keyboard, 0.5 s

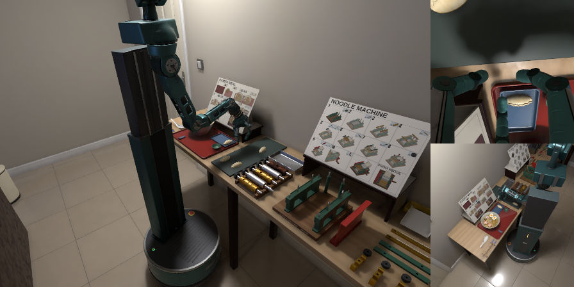R 124 760 1372, 0 100 1, -100 0 -2, 50, tips 0 -33 152, 29 17 152, -29 17 153. Base. Camera 836, -2 50 87, 100 5 0

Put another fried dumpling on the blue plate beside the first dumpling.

> d90 r8 s54 e7
